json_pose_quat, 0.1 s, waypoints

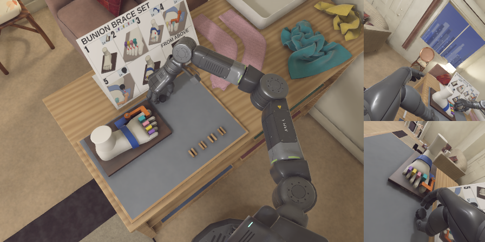R 603 -391 42, 0 0 -100, 50 86 0, 35, tips 15 22 124, 24 72 125, 6 71 125, -10 40 66, -21 39 60. L 526 226 238, 11 -97 -21, -99 -12 2, 96, tips 15 12 123, 21 -106 124, 4 -106 125, -13 -107 122, -28 -104 102. Base. Camera 277 48 1019, 20 -36 -91, -87 -49 0
{"right": {"position": [0.603, -0.391, 0.042], "rotation": [0.000, 0.260, 0.966, -0.002], "gripper": 0.035, "thumb": [0.015, 0.022, 0.124], "index": [0.024, 0.072, 0.125], "middle": [0.006, 0.071, 0.125], "ring": [-0.010, 0.040, 0.066], "little": [-0.021, 0.039, 0.060]}, "left": {"position": [0.526, 0.226, 0.238], "rotation": [0.423, 0.586, -0.513, 0.464], "gripper": 0.096, "thumb": [0.015, 0.012, 0.123], "index": [0.021, -0.106, 0.124], "middle": [0.004, -0.106, 0.125], "ring": [-0.013, -0.107, 0.122], "little": [-0.028, -0.104, 0.102]}, "base": [0.000, 0.000, 0.000]}

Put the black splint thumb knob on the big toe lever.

{"right": {"position": [0.603, -0.391, 0.039], "rotation": [0.003, 0.255, 0.967, -0.001], "gripper": 0.028, "thumb": [0.015, 0.026, 0.124], "index": [0.024, 0.068, 0.125], "middle": [0.006, 0.067, 0.125]}, "left": {"rotation": [0.421, 0.585, -0.514, 0.465]}}
